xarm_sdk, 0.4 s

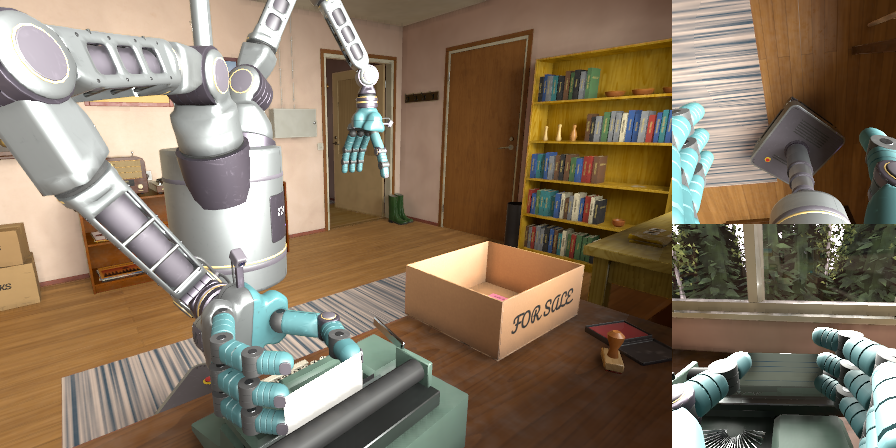R 393 -715 197, 75 -66 1, -66 -75 1, 89, tips 0 -59 231, 37 49 234, 0 58 235, -37 57 234. L 423 428 332, 0 0 -100, 58 -82 0, 202, tips 0 120 232, 37 -117 234, 0 -117 234, -37 -117 234. Camera 480 -1142 495, -11 96 -24, 99 11 -2
right.set_servo_cartesian([393.1, -714.8, 196.9, 40.4, -88.9, 98.0])
right.set_gripper_position(374)
right.move_thumb(0.0, -59.2, 231.3)
right.move_index(36.8, 48.9, 233.8)
right.move_middle(0.0, 57.9, 234.5)
right.move_ring(-36.8, 56.7, 234.1)
left.set_servo_cartesian([422.9, 427.6, 332.2, 179.9, 0.0, 35.3])
left.set_gripper_position(850)
left.move_thumb(0.0, 119.5, 231.8)
left.move_index(36.8, -116.9, 234.5)
left.move_middle(0.0, -116.9, 234.5)
left.move_ring(-36.8, -116.9, 234.5)

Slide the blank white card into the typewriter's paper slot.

right.set_servo_cartesian([392.9, -716.4, 193.1, 69.8, -89.0, 68.6])
right.set_gripper_position(439)
right.move_thumb(0.0, -69.7, 231.8)
right.move_index(36.9, 67.5, 234.4)
right.move_middle(0.0, 67.9, 234.5)
right.move_ring(-36.9, 67.7, 234.6)
left.set_servo_cartesian([423.0, 427.5, 332.5, 179.9, 0.0, 35.3])
